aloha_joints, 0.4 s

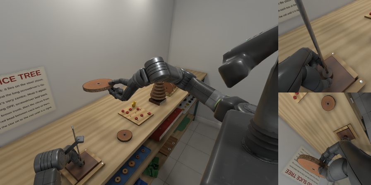R joints 97 32 -64 121 56 -95 -115, 513 -69 385, 97 25 0, 0 -1 -100, 8, tips 16 35 124, 23 58 125, 7 57 125, -10 43 56, -22 42 51. L joints 50 31 -41 89 58 -65 28, 568 109 58, -13 -39 -91, -97 26 3, 18, tips 14 -24 124, 15 -68 126, 6 -45 62, -10 -43 56, -22 -41 51. Torso joints 266. Base. Camera 91 305 646, 53 -71 -46, -80 -60 2
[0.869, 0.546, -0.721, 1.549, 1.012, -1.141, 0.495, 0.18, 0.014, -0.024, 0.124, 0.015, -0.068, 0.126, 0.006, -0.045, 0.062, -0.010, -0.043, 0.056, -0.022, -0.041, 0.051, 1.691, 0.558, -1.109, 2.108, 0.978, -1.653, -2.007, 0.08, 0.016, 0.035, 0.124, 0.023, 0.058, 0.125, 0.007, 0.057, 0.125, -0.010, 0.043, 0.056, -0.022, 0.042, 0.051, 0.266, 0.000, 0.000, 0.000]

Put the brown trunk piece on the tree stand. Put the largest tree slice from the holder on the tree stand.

[0.937, 0.629, -0.658, 1.619, 1.132, -1.262, 0.471, 0.27, 0.014, -0.019, 0.124, 0.015, -0.075, 0.126, 0.006, -0.044, 0.071, -0.010, -0.040, 0.061, -0.022, -0.039, 0.056, 1.664, 0.471, -1.172, 2.106, 0.881, -1.655, -1.930, 0.00, 0.019, 0.055, 0.116, 0.022, 0.047, 0.121, 0.006, 0.049, 0.122, -0.010, 0.043, 0.056, -0.021, 0.042, 0.051, 0.266, 0.000, 0.000, 0.000]
